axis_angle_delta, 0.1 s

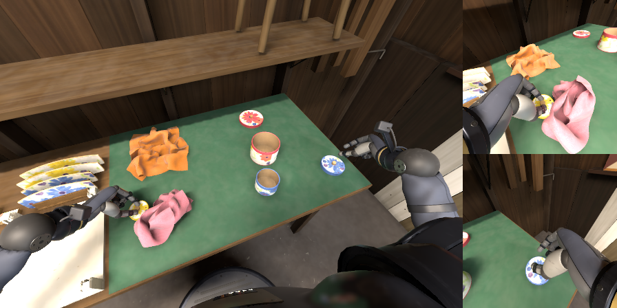R 413 -496 825, 51 32 -80, 54 -84 0, 15, tips 15 25 124, 15 68 125, 6 44 74, -10 40 66, -21 39 60. L 410 194 783, -7 -49 -87, -99 15 0, 1, tips 14 -35 124, 16 -58 125, 7 -45 62, -10 -43 56, -22 -42 51. Camera 123 -20 1318, 60 -16 -79, -27 -96 0

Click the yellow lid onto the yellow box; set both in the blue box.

right position: 0.0 0.0 0.0; gripper: 1.5; thumb: 0.0 0.0 0.0; index: 0.0 0.0 0.0; middle: 0.0 0.0 0.0; ring: 0.0 0.0 0.0; little: 0.0 0.0 0.0
left position: -5.4 -0.9 -0.1; rotation: -0.03 0.01 -1.00 8.9; gripper: 0.0; thumb: 0.1 -1.1 -0.4; index: 0.2 1.1 -0.4; middle: 0.0 0.0 0.0; ring: 0.0 0.0 0.0; little: 0.1 0.1 0.0
